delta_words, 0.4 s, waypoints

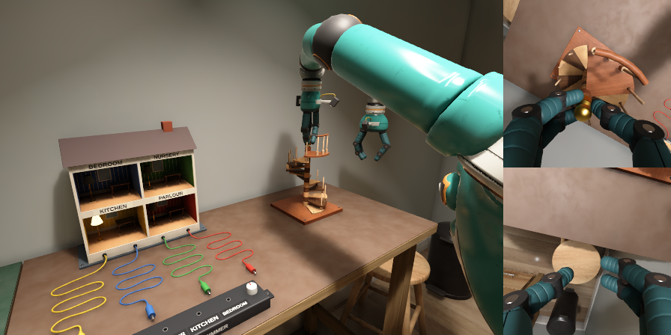R 411 245 941, 0 100 0, -76 0 65, 30, tips 0 -24 145, 12 23 146, -12 23 146. L 173 165 851, -1 100 2, -44 1 -90, 7, tips 0 12 145, 12 -12 147, -12 -13 146. Base. Camera 1183, -1 29 96, 100 2 0

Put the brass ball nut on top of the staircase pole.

R open 1t500500500i500500500m500499500 L right 1 down 4 away 1 tipnear 1 cw 1 close 7t500489495i500511495m500509496 B500500500
